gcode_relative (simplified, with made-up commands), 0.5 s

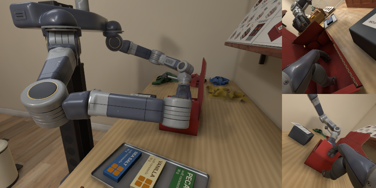R 498 -165 94, 1 52 -85, 1 85 52, 53, tips 15 13 125, 23 80 125, 6 81 125, -10 40 66, -22 39 59. L 503 26 17, 0 -1 -100, -1 100 -1, 59, tips 15 -10 124, 24 -84 125, 6 -84 125, -10 -40 66, -21 -39 59. Base. Camera 525 -714 378, -27 90 -34, 96 28 -1

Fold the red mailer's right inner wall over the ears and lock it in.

T1 G91 G1 X0.6 Y45.8 Z-4.9 A3.1 B0.0 C0.0 S53.3
T1 M100 (index) 1.0 0.2 0.4
T2 G91 G1 X0.0 Y0.0 Z0.0 A0.0 B0.0 C0.0 S60.0
T2 M100 (thumb) -0.6 -1.0 0.1
T2 M100 (middle) 0.0 -1.1 0.6
